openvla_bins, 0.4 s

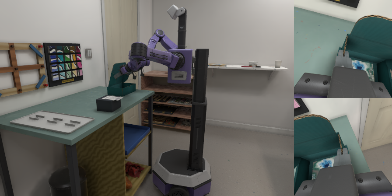R -169 -218 1712, -74 43 52, 48 -20 85, 2. L -250 -171 1539, -79 45 42, 34 -26 90, 2. Base. Camera 383, 0 -97 -26

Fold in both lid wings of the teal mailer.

137 141 120 138 117 150 0 136 138 128 139 122 152 0 128 128 128
